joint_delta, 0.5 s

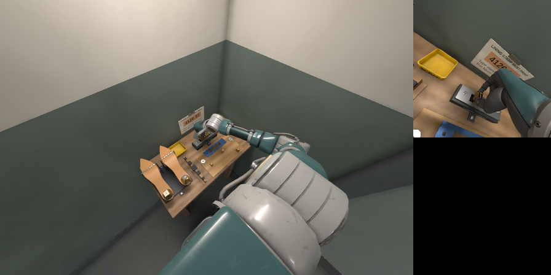R joints 1 51 -17 94 36 -45 22, 498 -353 891, 0 0 -100, 100 -2 0, 4, tips 15 33 124, 16 59 125, 6 45 63, -10 42 56, -22 42 51. Torso joints 870. Base. Head -42 55. Camera 106 -54 1581, 42 -38 -82, -67 -74 0

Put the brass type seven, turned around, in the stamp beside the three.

R493492504504476502511496t501511497i502490497m500500500r500500500l500500500 B500500500
